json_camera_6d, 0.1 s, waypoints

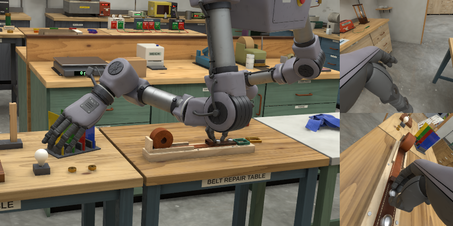R 190 99 2077, -6 96 26, -97 1 -26, 18, tips 15 31 124, 22 64 125, 5 63 126, -12 43 57, -28 40 52. L -280 62 1386, -49 76 43, 44 -21 87, 96, tips 15 12 123, 26 -105 124, 5 -106 125, -16 -106 122, -40 -102 103. Base. Camera 682, 6 -96 -26
{"right": {"position": [0.190, 0.099, 2.077], "rotation": [0.252, 0.269, -0.930, -0.966, 0.014, -0.258], "gripper": 0.018, "thumb": [0.015, 0.031, 0.124], "index": [0.022, 0.064, 0.125], "middle": [0.005, 0.063, 0.126], "ring": [-0.012, 0.043, 0.057], "little": [-0.028, 0.040, 0.052]}, "left": {"position": [-0.280, 0.062, 1.386], "rotation": [-0.754, -0.612, 0.238, 0.443, -0.206, 0.873], "gripper": 0.096, "thumb": [0.015, 0.012, 0.123], "index": [0.026, -0.105, 0.124], "middle": [0.005, -0.106, 0.125], "ring": [-0.016, -0.106, 0.122], "little": [-0.040, -0.102, 0.103]}, "base": [0.000, 0.000, 0.000]}

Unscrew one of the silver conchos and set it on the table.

{"right": {"position": [0.191, 0.094, 2.074], "rotation": [0.080, 0.267, -0.960, -0.995, -0.032, -0.092], "gripper": 0.019, "thumb": [0.015, 0.030, 0.124], "index": [0.022, 0.064, 0.126], "middle": [0.005, 0.064, 0.125], "ring": [-0.012, 0.043, 0.057], "little": [-0.028, 0.040, 0.052]}, "left": {"position": [-0.279, 0.062, 1.386], "rotation": [-0.754, -0.612, 0.238, 0.443, -0.206, 0.873], "gripper": 0.096, "thumb": [0.015, 0.012, 0.123], "index": [0.026, -0.105, 0.124], "middle": [0.005, -0.106, 0.125], "ring": [-0.016, -0.106, 0.122], "little": [-0.040, -0.102, 0.103]}, "base": [0.000, 0.000, 0.000]}
